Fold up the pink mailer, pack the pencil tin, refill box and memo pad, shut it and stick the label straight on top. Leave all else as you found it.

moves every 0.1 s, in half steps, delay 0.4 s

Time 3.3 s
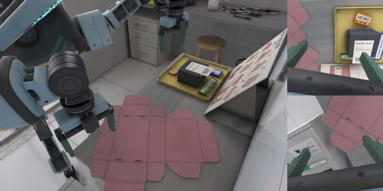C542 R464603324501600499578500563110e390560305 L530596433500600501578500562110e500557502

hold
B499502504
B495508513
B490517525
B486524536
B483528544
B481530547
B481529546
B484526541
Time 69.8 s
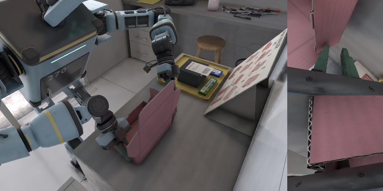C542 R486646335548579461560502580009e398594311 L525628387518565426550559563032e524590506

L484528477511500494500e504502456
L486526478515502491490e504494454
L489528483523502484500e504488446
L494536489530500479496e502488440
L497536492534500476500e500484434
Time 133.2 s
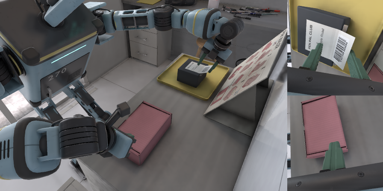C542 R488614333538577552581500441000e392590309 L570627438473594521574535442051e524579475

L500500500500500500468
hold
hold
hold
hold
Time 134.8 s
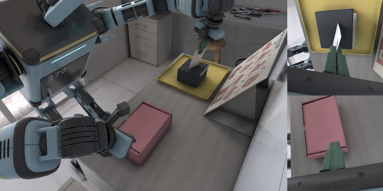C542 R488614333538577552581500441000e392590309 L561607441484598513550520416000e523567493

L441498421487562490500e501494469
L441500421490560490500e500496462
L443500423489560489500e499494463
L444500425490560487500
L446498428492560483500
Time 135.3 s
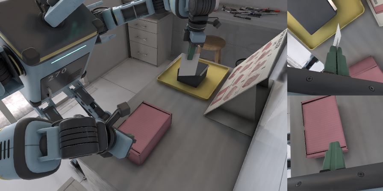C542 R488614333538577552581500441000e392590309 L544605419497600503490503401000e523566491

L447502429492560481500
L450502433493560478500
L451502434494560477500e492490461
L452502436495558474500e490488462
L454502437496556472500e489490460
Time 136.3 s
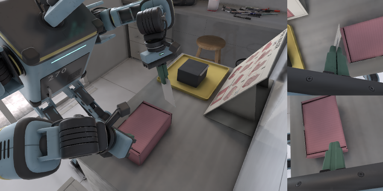C542 R488614333538577552581500441000e392590309 L515606382527594481408519465000e519562468

L453502440508550461500e469482443
L453504440510548461500e463478443
L457506442513546462500
L468524456514540466500
L478538472513532475500
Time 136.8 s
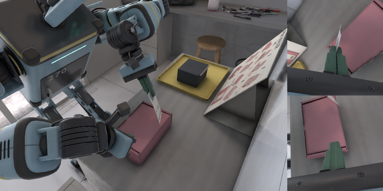C542 R488614333538577552581500441000e392590309 L502606366544584468415550513000e513559453

L489528486507518487500
L496510495
hold
hold
L487522510501498502500
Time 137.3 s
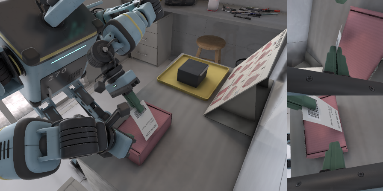C542 R488614333538577552581500441000e392590309 L494612355554575460440567544000e506558442

L474542518501496502500
L470546521500496500500
R504504505 L474538518
R522520528 L478540514
R541540556 L483542514
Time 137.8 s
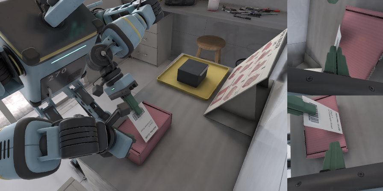C542 R488614333538577552581500441000e392590309 L493615357553575461439566544000e506559442

R549548566 L489542509
R546548563 L492536506
R538546552 L497522502
R529540541
R517532522 L500500500
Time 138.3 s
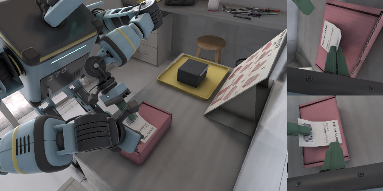C542 R496621343538577552581500441000e399593312 L486628361554575461439566543000e506565439

R506526508
R500520500
R497516500
R497516500
L500500500500500500512
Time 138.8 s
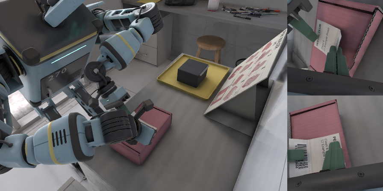C542 R502630351538577552581500441000e405597315 L486630362554575461439566543000e506566438

hold
hold
hold
L500496503
L494472525499496506500
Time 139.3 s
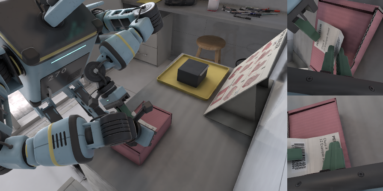C542 R502631351539576552581499441000e405599315 L486630362554575461439567543012e506566438

R498512501 L494446551497490510506
R498500501 L518442572495484516500
R492486503 L544456582496478524510e547478596
R470480521 L558462587495476526500e548488610
R450486534 L558462587496474524514e540494610
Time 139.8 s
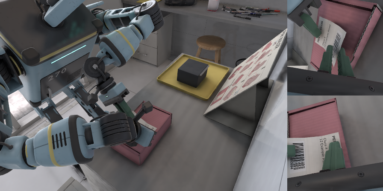C542 R502631351539576552581499441000e405599315 L485626365553576462436565541012e507565440

R457506529 L558462587497474522500e533498614
R478520514 L559462586498472524504e523500611
R492524506 L562464586498472524500e515504610
R498516501 L557466580499474521500e506502599
R500512500 L534478550500484513500e503506559
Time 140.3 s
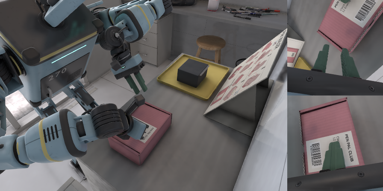C542 R494629357538577552581499441000e399597312 L499613390543585469416550521026e519559471

R500510500 Le501502517
R498496501 L502502499
R492482503
R474478518
R457488529e469488486
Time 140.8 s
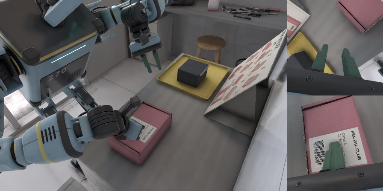C542 R494632357539576552581499441000e398599312 L510606406534591475407536505030e522561491

R463506524
R481518512
R494524505
R498518501
R500510500
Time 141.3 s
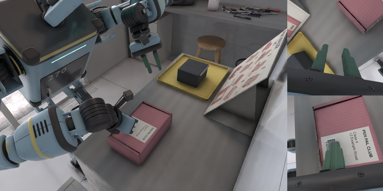C542 R487629362538576552581499441000e393597310 L510606406534591476407536505030e522560491

hold
hold
hold
hold
R494474489500500503510
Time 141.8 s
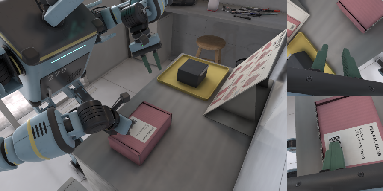C542 R486632363539576552581499441000e392598310 L510606406534591476407536505030e522560491

R486442478500500503516
R472434458
R457450442500500500512
R453456433
R453458433500498500512e447480488
R453458433e449476489 L500500500
R456462438500500500500
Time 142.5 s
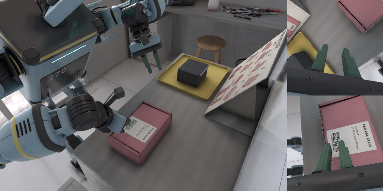C542 R481622356538577552581500441023e389594308 L510606406534591476407536505030e522560491

R472478461
hold
R500500500
hold
hold
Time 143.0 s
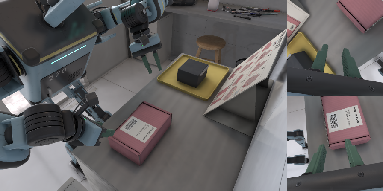C542 R469611339538576552581500441040e374589305 L510606406534591476407536505030e522561491

hold
hold
hold
hold
hold
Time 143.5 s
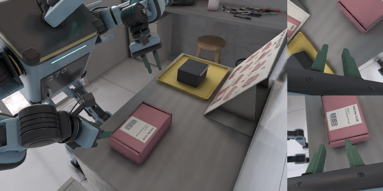C542 R468611338538577552581500441040e373589305 L510606406534591476407536505030e522560491

hold
hold
hold
hold
hold
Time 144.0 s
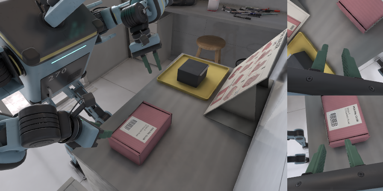C542 R468611339538577552581500441040e373589305 L510606406534591476407536505030e522560491

done
